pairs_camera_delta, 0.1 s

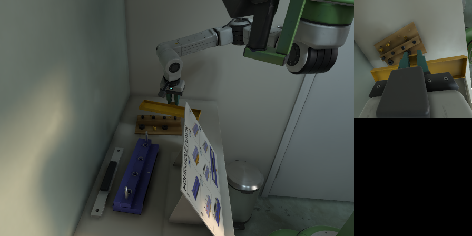R -16 -73 1170, 3 63 78, 96 19 -19, 23. Base. Camera 769, 5 -82 -57

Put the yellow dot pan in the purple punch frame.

position x=-22 y=+19 z=-28 rotation rx=-0.8 ry=+17.8 rz=+12.9 grip=-23 | base forward=+0 left=+0 turn_left=+0.0
